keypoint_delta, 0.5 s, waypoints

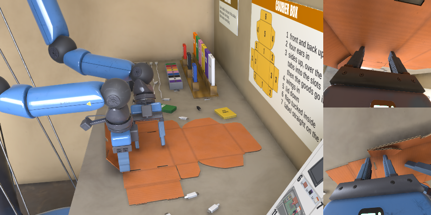R -137 527 847, -2 99 16, -14 -16 98, 35. L -69 537 963, 7 84 -53, 99 0 13, 69. Base. Camera 557, -2 40 92, 100 6 0

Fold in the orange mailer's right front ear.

R595497480506500482498503497 L501505499505500501496500500 B500500500
